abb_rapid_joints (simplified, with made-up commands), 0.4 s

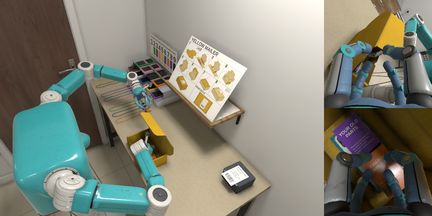R joints 65 42 -74 116 -131 60 -1, 437 -37 903, 36 43 -83, 15 -90 -40, 32, tips 0 -22 123, 22 0 123, 0 23 123, -22 0 123. L joints 77 64 -77 87 -15 51 -74, 513 136 1088, -1 -94 -34, 20 -34 92, 29, tips 0 20 124, 22 0 124, 0 -23 124, -22 0 123. Torso joints 463. Base. Camera 152 -762 1900, 35 67 -65, 89 -46 0
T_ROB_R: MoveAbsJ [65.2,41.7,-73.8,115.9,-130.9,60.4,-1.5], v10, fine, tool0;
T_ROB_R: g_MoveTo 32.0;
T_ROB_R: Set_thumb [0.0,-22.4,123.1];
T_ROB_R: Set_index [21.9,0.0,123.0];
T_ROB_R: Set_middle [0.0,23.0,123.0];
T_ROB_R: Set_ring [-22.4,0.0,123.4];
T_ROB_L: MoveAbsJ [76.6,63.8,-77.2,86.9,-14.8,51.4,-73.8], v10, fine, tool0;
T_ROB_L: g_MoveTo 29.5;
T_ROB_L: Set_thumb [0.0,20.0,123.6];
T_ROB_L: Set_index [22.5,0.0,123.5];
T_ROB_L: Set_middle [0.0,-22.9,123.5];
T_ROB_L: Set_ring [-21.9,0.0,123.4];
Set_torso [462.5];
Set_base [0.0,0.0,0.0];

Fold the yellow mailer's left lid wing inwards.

T_ROB_R: MoveAbsJ [64.1,41.2,-74.8,114.7,-132.0,59.6,-1.9], v20, fine, tool0;
T_ROB_R: g_MoveTo 48.9;
T_ROB_R: Set_thumb [0.0,-22.3,122.8];
T_ROB_R: Set_index [22.3,0.0,123.5];
T_ROB_R: Set_middle [0.0,39.5,127.0];
T_ROB_R: Set_ring [-38.4,0.0,126.4];
T_ROB_L: MoveAbsJ [66.2,56.3,-65.6,72.9,-15.3,61.3,-108.3], v150, fine, tool0;
T_ROB_L: g_MoveTo 14.2;
T_ROB_L: Set_thumb [0.0,11.1,121.6];
T_ROB_L: Set_index [12.3,0.0,121.3];
T_ROB_L: Set_middle [0.0,-12.5,121.3];
T_ROB_L: Set_ring [-12.5,0.0,121.0];
Set_torso [465.2];
